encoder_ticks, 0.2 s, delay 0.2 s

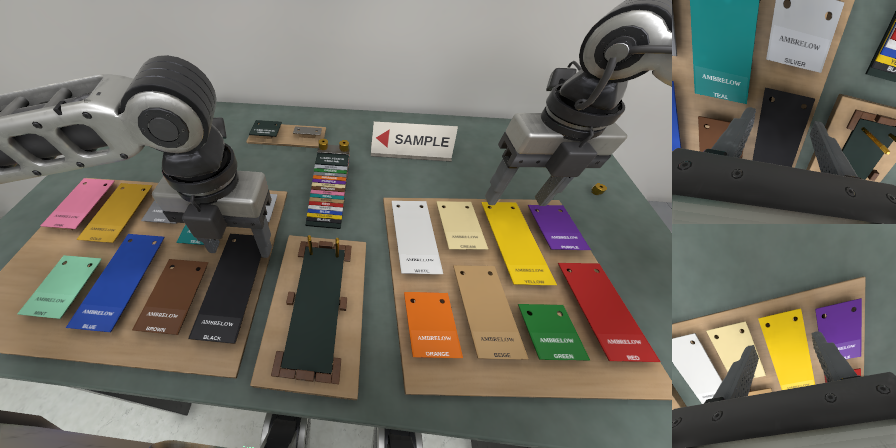R joints 105 50 -107 104 -83 82 -133, 443 -229 63, 0 0 -100, 8 -100 0, 65. L joints 73 51 -75 130 82 -98 77, 329 169 37, 1 0 -100, 1 -100 0, 66. Torso joints 359. Base. Head 6 52. Camera 115 8 376, 62 7 -78, 11 -99 0
3240,2622,826,3230,1109,2980,531,65,2881,2633,1190,3527,2987,937,2929,66,359,0,0,2048,2119,2636

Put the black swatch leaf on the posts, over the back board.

3240,2622,826,3230,1109,2980,531,65,2866,2633,1180,3525,2965,949,2925,66,359,0,0,2048,2119,2635
